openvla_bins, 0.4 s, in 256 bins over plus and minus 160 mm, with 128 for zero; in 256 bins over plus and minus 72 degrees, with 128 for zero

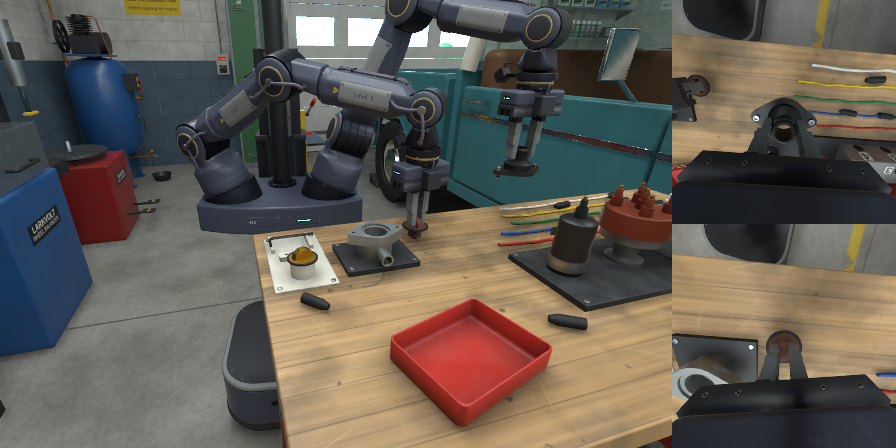R 168 -12 758, 0 91 41, 90 -18 40, 12. L 380 -149 741, 0 91 41, 96 -11 25, 34. Base. Camera 1187, 0 -91 -41

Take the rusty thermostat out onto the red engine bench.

127 128 128 127 128 128 70 128 128 128 128 128 128 57 128 128 128
